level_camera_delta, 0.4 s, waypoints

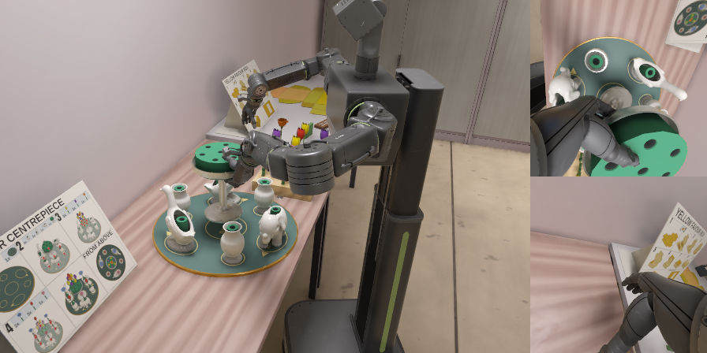R -43 749 1830, 9 98 -19, -37 21 90, 81, tips 12 -20 98, 18 98 99, 3 98 100, -11 99 97, -24 96 80. L -94 642 1229, -56 21 80, -12 -98 17, 58, tips 13 -5 106, 17 -75 107, 4 -75 105, -11 -75 102, -24 -88 85. Base. Camera 864, 1 48 88, 100 -3 0

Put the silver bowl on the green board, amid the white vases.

R500500500t501500500m500500500r500499500l500500500 L505538511500511500485t499460492i500514500m501518497r501506500
